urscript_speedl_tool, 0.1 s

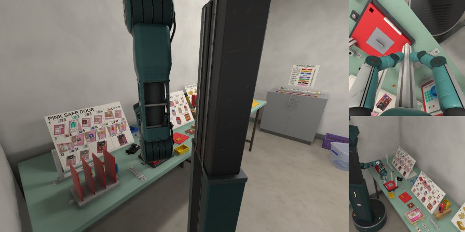R -105 443 719, -1 100 0, -47 0 -88, 14, tips 0 -15 152, 12 7 152, -15 9 152. Base. Camera 559, 0 35 94, 100 -1 0

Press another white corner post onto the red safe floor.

speedl(in_tool([-0.002, 0.000, 0.022, 0.00, 0.00, 0.00]), a=5)
rq_move(255)
set_thumb([0.000, 0.000, 0.000])
set_index([0.000, 0.000, 0.000])
set_middle([-0.001, 0.001, -0.009])
set_base([0.000, 0.000, 0.00])
